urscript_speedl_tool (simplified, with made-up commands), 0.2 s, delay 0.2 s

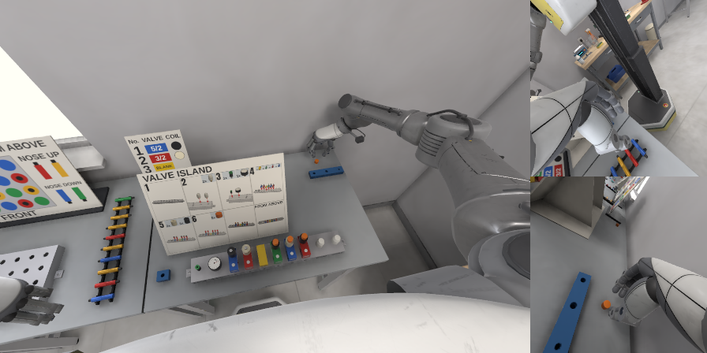R 232 698 617, 0 100 -1, -100 0 10, 27, tips 15 29 134, 25 72 135, 7 73 135, -11 43 71. L -492 551 38, 0 100 0, -98 0 18, 45, tips 14 -20 134, 26 -81 136, 6 -81 135, -11 -44 71. Base. Head -11 54. Camera 753, 0 81 58, 100 0 0

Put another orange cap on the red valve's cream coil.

right: speedl(in_tool([0.011, 0.008, 0.041, 0.00, -0.02, 0.00]), a=5)
right: rq_move(187)
right: set_thumb([0.000, 0.000, 0.000])
right: set_index([0.000, 0.000, 0.000])
right: set_middle([0.000, 0.000, 0.000])
right: set_ring([0.000, 0.000, 0.000])
left: speedl(in_tool([0.000, 0.000, 0.000, 0.00, 0.00, 0.00]), a=5)
left: rq_move(145)
left: set_thumb([0.000, 0.000, 0.000])
left: set_index([0.000, 0.000, 0.000])
left: set_middle([0.000, 0.000, 0.000])
left: set_ring([0.000, 0.000, 0.000])
set_base([0.000, 0.000, 0.00])
set_head([0.00, 0.00])
